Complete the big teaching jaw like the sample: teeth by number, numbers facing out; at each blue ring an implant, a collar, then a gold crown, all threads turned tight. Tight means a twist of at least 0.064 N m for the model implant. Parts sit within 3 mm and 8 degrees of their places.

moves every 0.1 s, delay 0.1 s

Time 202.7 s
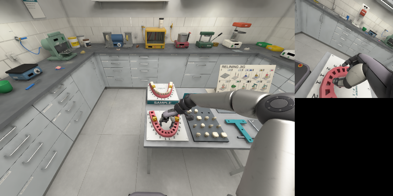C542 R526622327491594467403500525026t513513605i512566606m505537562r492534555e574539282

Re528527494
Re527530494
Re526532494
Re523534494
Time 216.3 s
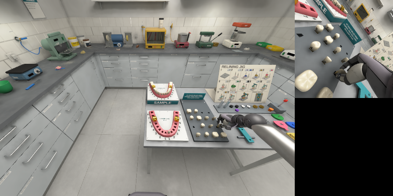C541 R612630335500600500502500600005t513527604i513551605m505537558r492534552e609576238

R479463497r500500498
R460470495499502500500m500500497r500501498
R445481493
R436490492500502500500t501507498
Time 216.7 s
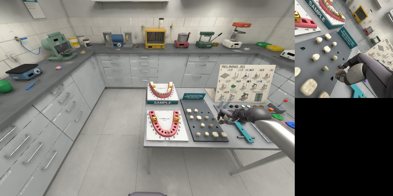C541 R604619334500600500503500600006t513526604i513551605m505537555r492534550e609576236

R433496491500502500500t501509498i501492498m500500499r500501499
R431498491t501510497i501491497m500500499r500501498
R431499491500501500500t501512497i502489496
R430499491500501500500t501513497i502488496m500501499
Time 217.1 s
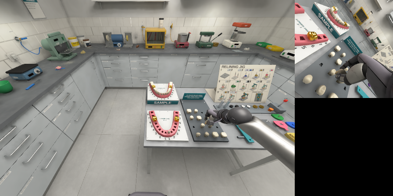C541 R582618331500600500505500600005t513526604i513551605m505537554r492535548e609575237

R430500491500502501500t501514496i502487495r500501499
R431500491e494488534
R431500491500502501500m500500499
R431500490
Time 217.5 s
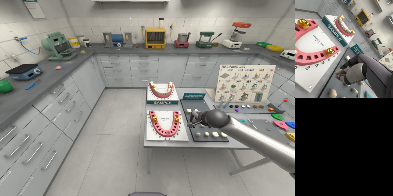C541 R560618328500600500507500600005t513527604i513551605m505538553r492536547e608571246

R430499491
R432501491500501500500
R438509492500502500500e472489553
R449519493
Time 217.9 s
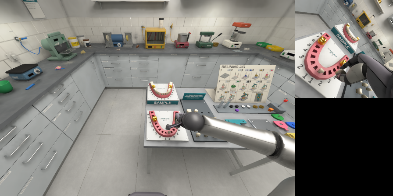C542 R537618326500600500508500600005t513527604i513551605m506538553r492536547e602565262

R466526495
R483527497
R494520498t502512496i502489496
Rt501508498i501493498
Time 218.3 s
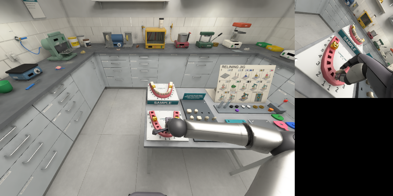C542 R527626324500600500510500600005t513527604i513551605m506538553r492536547e595565274

Rt501506498i501495498m500500501
Rr500499501
R499500500500501500500m500499502
hold
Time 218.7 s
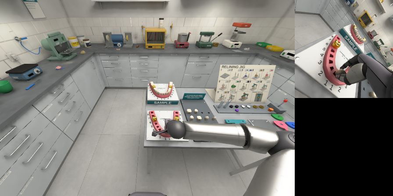C542 R527628324500600500510500600006t513526604i513552605m506538553r492536547e594566275

hold
hold
R499500499
R500502498
R500505498
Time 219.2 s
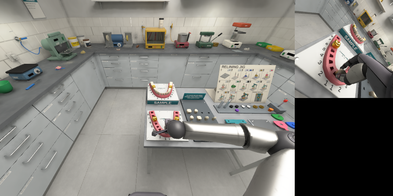C542 R527628324500600500511500599005t513526604i513552605m506537554r492535548e594566275

R500508499
R499510500
R499511501
R499508501
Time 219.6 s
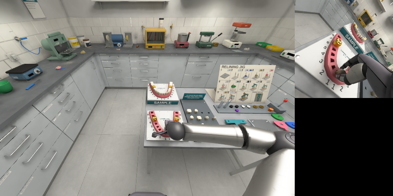C542 R527631324500600500511500599005t513526604i513552605m506537554r492535548e594567275

hold
hold
hold
R499499500t500505499i500495499r500500501
R499498500t500502500i500498500r500500501
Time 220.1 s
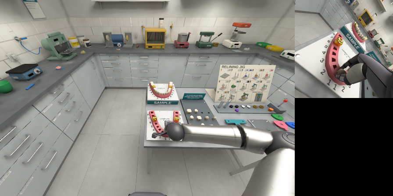C542 R527633324500600500511500599005t513526604i513552605m506537554r492535548e594568276

Rt500499500i500501500r500500499
Rt500498500i500502500r500500499
Rt500497500i500503500
R499498500t500496500i500504500
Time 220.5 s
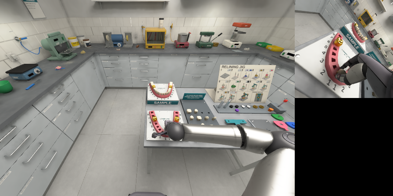C542 R527632324500600500511500599008t513525604i513553605m506537555r492535548e594568276

R499489500t500489500i500511500m500500502r500499504
R500480500i500510500r500498505
R507475500t500492500i500508500m500499506r500498505
R518475502500499500500m500500505r500500504
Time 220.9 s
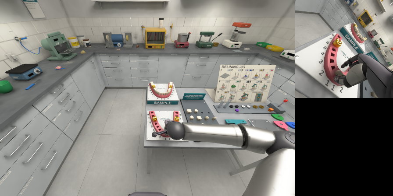C542 R527630324500600500511500599021t513516605i513562605m506537556r492534551e594567275

R535482505m500500505r500500503
R550490507500498500500i500501500
R560496509
R564498509500498500500
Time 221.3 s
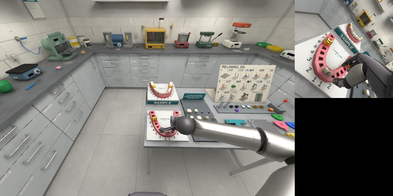C542 R537623326500600500509500600026t513513605i513565605m506537562r492534555e600566266

R565499509500498500500
R566500510
R566500510500498499500
R567500510500498499500
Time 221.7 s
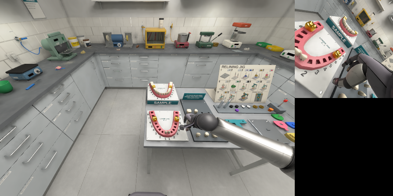C541 R558623329499600500507500600026t513513605i513566605m506537562r492533555e607571249

R566499510501497499500
R566499509
R564500509500498500500
R560502509500498500500
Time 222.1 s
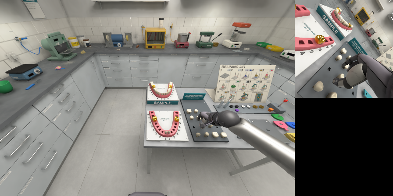C541 R580623332500600500505500600026t513513605i513566605m506537562r492533555e609574240

R547507507
R532512505
R517511502500499499500
hold
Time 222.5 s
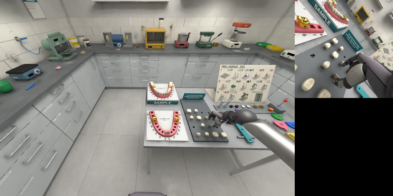C541 R597625335499600500503500600026t513513605i513566605m506537562r492533555e609575238

hold
hold
hold
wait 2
R498507500t500505500i500495500
